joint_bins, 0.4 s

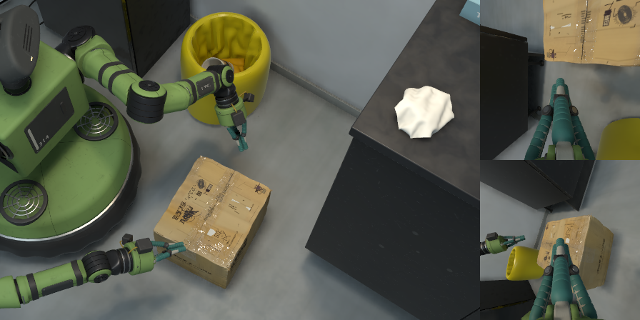R joints 73 52 -91 108 -112 10 -150, 564 -48 338, 54 77 -35, 68 -64 -35, 2. L joints 111 -20 123 113 116 77 23, 528 312 312, 55 -26 -79, -76 -56 -34, 2. Torso joints 80. Camera 925 -465 1954, -21 40 -89, 84 55 5

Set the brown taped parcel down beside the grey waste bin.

128 128 128 128 128 128 128 0 128 128 128 128 128 128 128 1 100
